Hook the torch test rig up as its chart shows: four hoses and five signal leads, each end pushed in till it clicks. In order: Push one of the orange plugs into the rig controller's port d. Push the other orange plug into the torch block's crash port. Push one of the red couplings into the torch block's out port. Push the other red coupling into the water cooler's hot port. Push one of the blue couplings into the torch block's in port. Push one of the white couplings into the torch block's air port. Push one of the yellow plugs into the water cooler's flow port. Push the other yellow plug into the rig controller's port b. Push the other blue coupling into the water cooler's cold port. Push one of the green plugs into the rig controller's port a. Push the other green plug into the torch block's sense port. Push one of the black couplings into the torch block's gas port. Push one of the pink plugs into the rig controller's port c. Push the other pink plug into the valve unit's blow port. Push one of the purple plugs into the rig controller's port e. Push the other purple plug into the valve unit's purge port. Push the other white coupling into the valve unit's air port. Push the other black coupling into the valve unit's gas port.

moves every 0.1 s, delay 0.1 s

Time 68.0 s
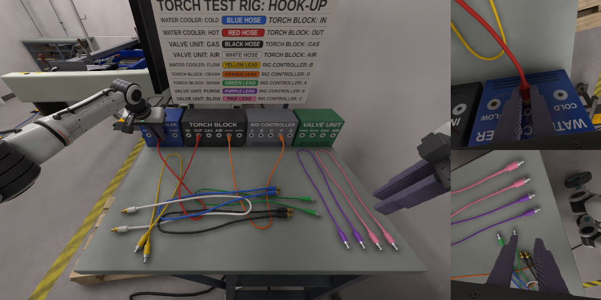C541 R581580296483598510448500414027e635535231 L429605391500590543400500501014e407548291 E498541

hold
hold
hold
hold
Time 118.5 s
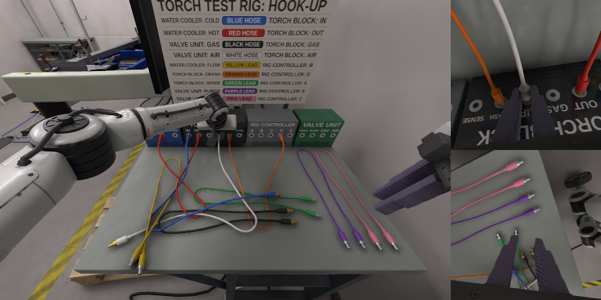C541 R581580296483598511448500414027e635535232 L491606392501581558400500501014e441541298 E498541

L500502502500500500500
L500502502502501500500
hold
hold
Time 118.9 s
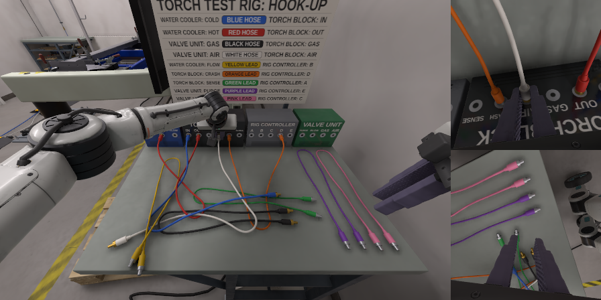C541 R581580296483598510448500414027e635535231 L491606391501581559400500501014e440541298 E498541

hold
hold
hold
L500501501502501500500
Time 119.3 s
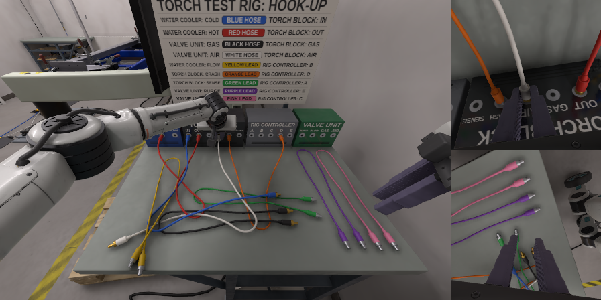C541 R581580296483598511448500414027e635535231 L491606392501581559400500501014e440541298 E498541

L500501499
hold
hold
hold
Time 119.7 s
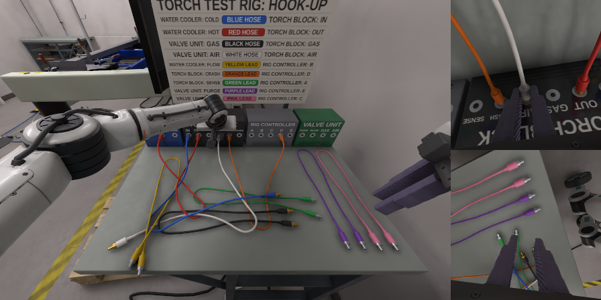C541 R581580296483598510448500414027e635535231 L491606391501580560400500502014e438541298 E498541

hold
hold
hold
hold
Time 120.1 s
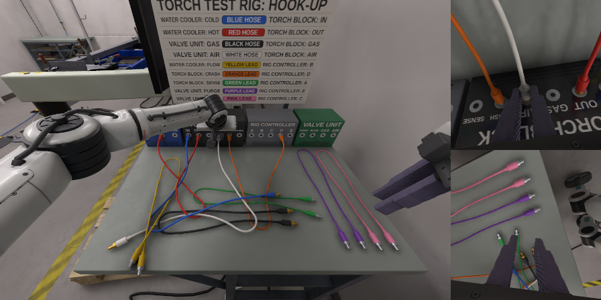C541 R581580296483598510448500414027e635535231 L491606391501580560400500502014e438541298 E498541

hold
hold
hold
hold
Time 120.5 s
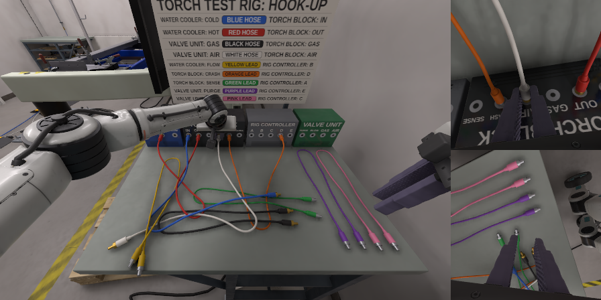C541 R581580296483598510448500414027e635535231 L491606391501580560400500502014e438541298 E498541

hold
hold
hold
hold
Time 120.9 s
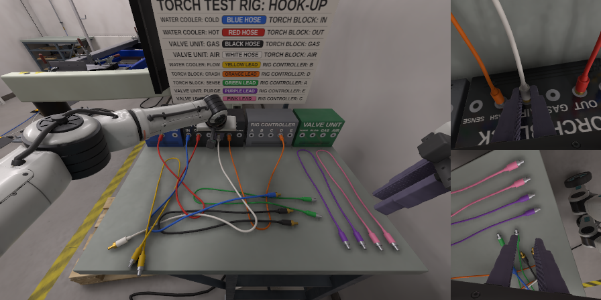C541 R581580296483598510448500414027e635535231 L491606391501580560400500502014e438541298 E498541

hold
hold
hold
hold
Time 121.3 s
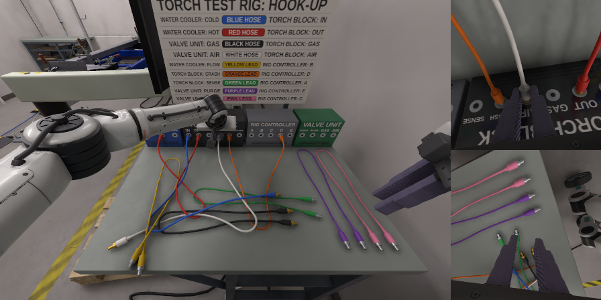C541 R581580296483598510448500414027e635535231 L491606391501580560400500502014e438541298 E498541

hold
hold
hold
hold
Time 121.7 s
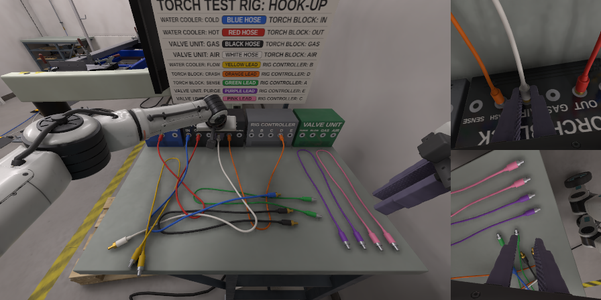C541 R581580296483598510448500414027e635535231 L491606391501580560400500502014e438541298 E498541

hold
hold
hold
hold
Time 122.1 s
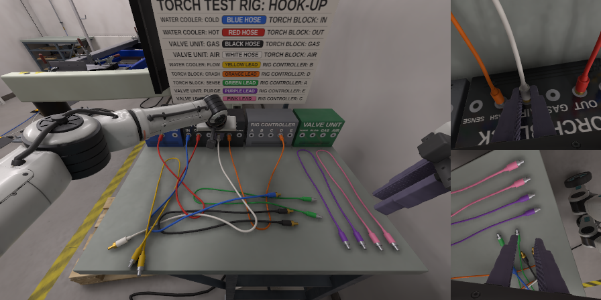C541 R581580296483598510448500414027e635535231 L491606391501580560400500502014e438541298 E498541

hold
hold
hold
hold
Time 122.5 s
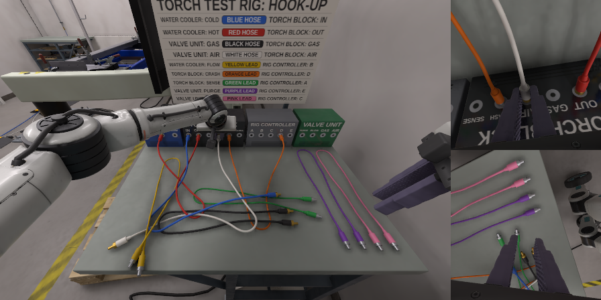C541 R581580296483598510448500414027e635535231 L491606391501580560400500502014e438541298 E498541

hold
hold
hold
hold
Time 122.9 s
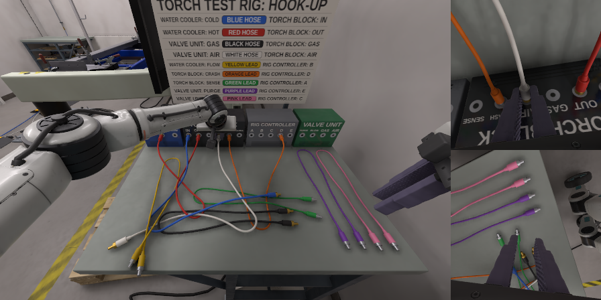C541 R581580296483598510448500414027e635535231 L491606391501580560400500502014e438541298 E498541

hold
hold
hold
hold
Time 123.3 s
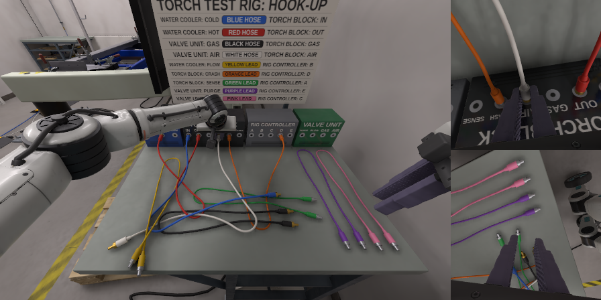C541 R581580296483598510448500414027e635535231 L491606391501580560400500502014e438541298 E498541

hold
hold
hold
hold
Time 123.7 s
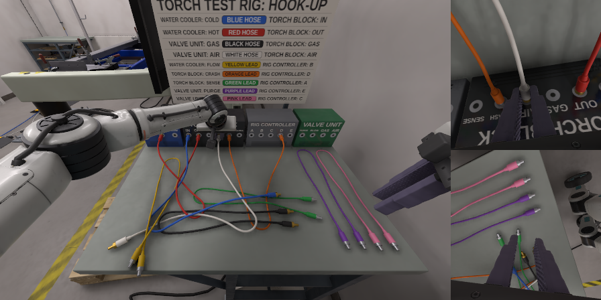C541 R581580296483598510448500414027e635535231 L491606391501580560400500502014e438541298 E498541

hold
hold
hold
hold
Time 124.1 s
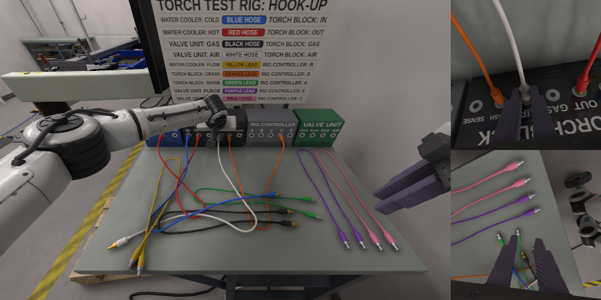C541 R581580296483598510448500414027e635535231 L491606391501580560400500502014e438541298 E498541

hold
hold
hold
hold
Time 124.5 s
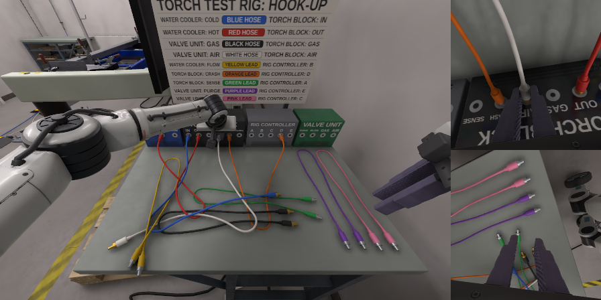C541 R581580296483598510448500414027e635535231 L491606391501580560400500502014e438541298 E498541

hold
hold
hold
hold
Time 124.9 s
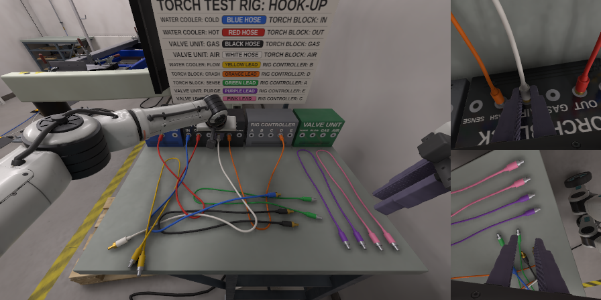C541 R581580296483598510448500414027e635535231 L491606391501580560400500502014e438541298 E498541

hold
hold
hold
hold
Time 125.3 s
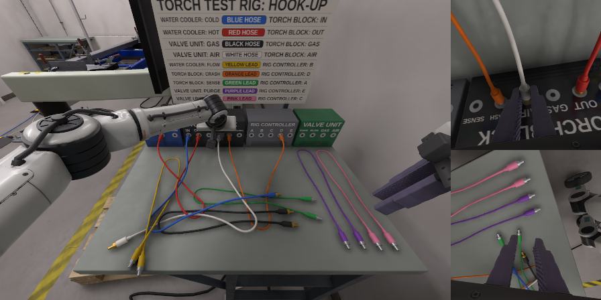C541 R581580296483598510448500414027e635535231 L491606391501580560400500502014e438541298 E498541

hold
hold
hold
hold
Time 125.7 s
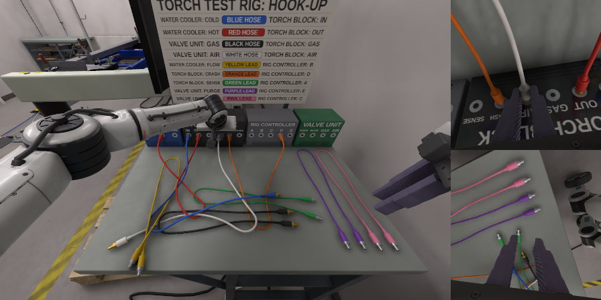C541 R581580296483598510448500414027e635535231 L491606391501580560400500502014e438541298 E498541

hold
hold
hold
hold
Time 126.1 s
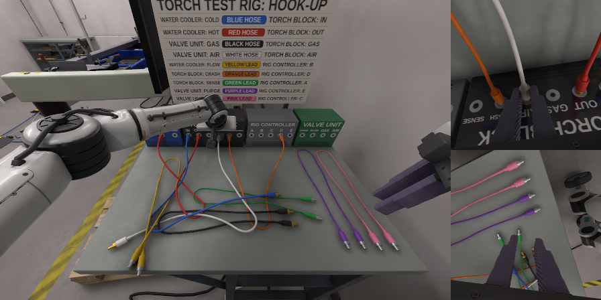C541 R581580296483598510448500414027e635535231 L491606391501580560400500502014e438541298 E498541

hold
hold
hold
hold
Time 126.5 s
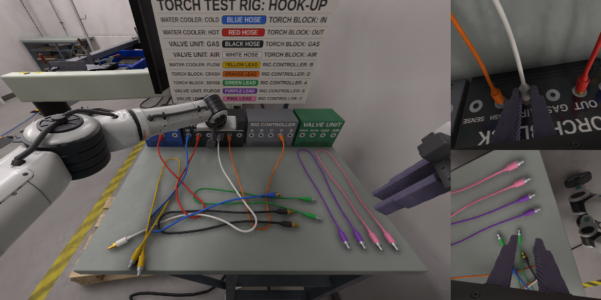C541 R581580296483598510448500414027e635535231 L491606391501580560400500502014e438541298 E498541

hold
hold
hold
hold
